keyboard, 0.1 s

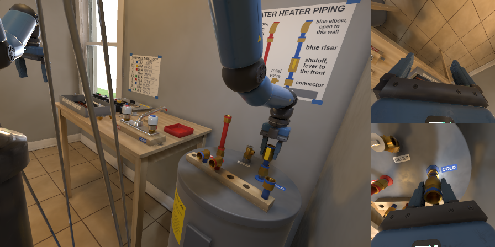R 378 267 624, 1 100 0, 78 -1 -62, 39. L -627 99 738, -4 99 11, -100 -5 6, 94. Camera 387, 4 28 96, 99 -13 0

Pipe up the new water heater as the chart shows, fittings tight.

R> x12 L> d6 r2 w4
